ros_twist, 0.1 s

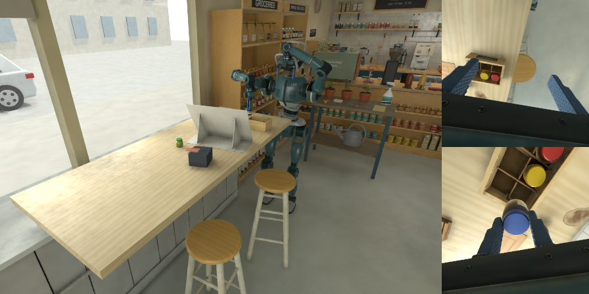R 496 -134 1184, 0 1 -100, 71 70 1, 39. L 285 45 1393, 0 0 -100, 0 100 0, 110. Base. Camera 2158 744 1739, -74 -51 -43, -56 83 -1

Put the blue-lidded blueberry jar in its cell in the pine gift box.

right_twist: {linear: {x: -0.011, y: 0.083, z: 0.015}, angular: {x: -0.02, y: -0.02, z: 0.05}}
right_gripper: {position: 0.030}
left_twist: {linear: {x: 0.000, y: 0.000, z: 0.000}, angular: {x: 0.00, y: 0.00, z: 0.00}}
left_gripper: {position: 0.110}
cmd_vel: {linear: {x: 0.000, y: 0.000}, angular: {z: 0.00}}
